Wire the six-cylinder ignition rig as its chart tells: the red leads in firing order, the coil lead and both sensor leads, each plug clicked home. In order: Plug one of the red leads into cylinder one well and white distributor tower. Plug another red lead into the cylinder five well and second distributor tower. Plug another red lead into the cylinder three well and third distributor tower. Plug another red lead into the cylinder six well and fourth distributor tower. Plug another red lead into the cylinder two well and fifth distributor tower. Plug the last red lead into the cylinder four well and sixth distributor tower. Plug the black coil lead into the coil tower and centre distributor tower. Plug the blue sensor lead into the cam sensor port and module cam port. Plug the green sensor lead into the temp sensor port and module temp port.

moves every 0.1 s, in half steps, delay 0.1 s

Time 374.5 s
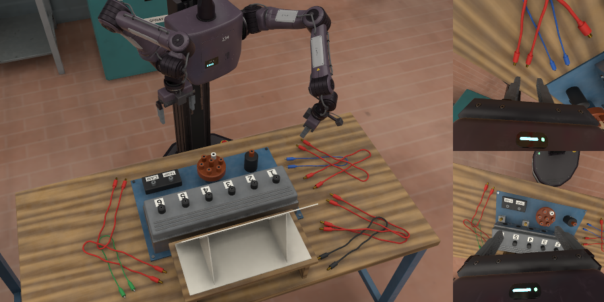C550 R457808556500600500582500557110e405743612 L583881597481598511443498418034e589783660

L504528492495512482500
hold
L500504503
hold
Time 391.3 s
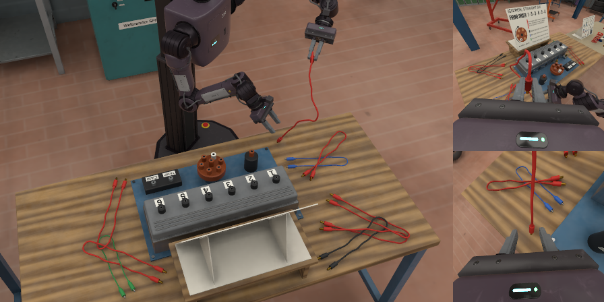C550 R553873607561577479455511411046e459880645 L582794617468551420408501538013e576773746

R479426508
R477422509
R479424508e514474436
R481430508
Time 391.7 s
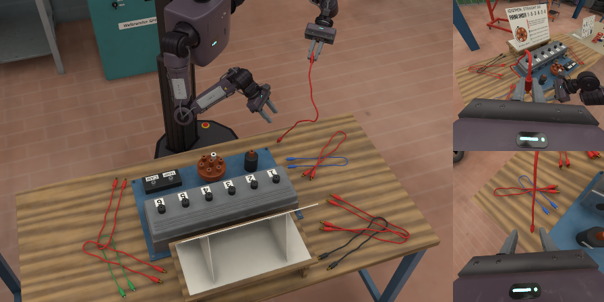C550 R549857609560577479455511411046e457874625 L582794617468551420408501538013e576773746

R483440507
R487456506
R492472503
R497486502
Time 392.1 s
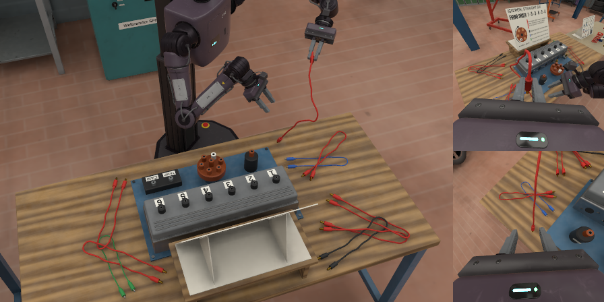C550 R546848610560577480455512411046e460871618 L582794617468551420408501538013e576773746

hold
hold
hold
hold
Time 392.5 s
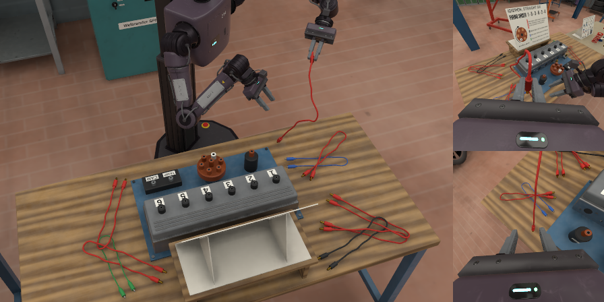C550 R546847610560577480456512411046e460871618 L582794617468551420408501538013e576773746

hold
R500498503
hold
hold
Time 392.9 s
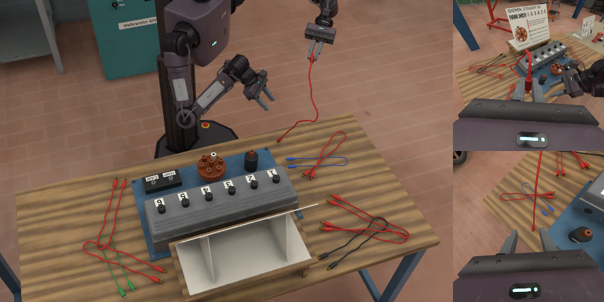C550 R546847610561577480456512411046e461870618 L582794617468551420408501538013e576773746

hold
hold
R500498500496498501500
R502494496490492502500
